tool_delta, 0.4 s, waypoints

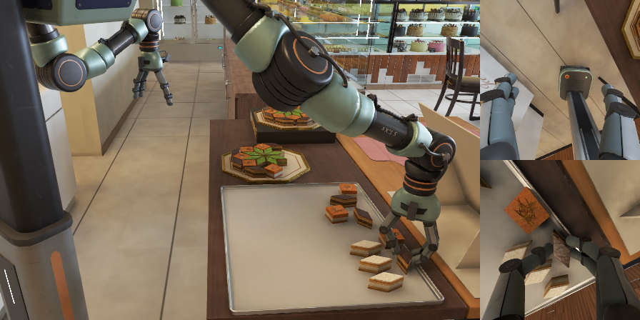R 350 514 690, 0 100 0, 85 0 -52, 20, tips 0 -18 144, 12 17 145, -12 22 146. L -277 344 1266, 0 100 0, 80 0 -60, 126, tips 0 75 145, 12 -74 147, -12 -74 147. Base. Camera 546, 0 41 91, 100 -1 0

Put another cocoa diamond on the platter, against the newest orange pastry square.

R502497471500500501483t500506497i500498499m500491498 L500500500500500500500 B500500500
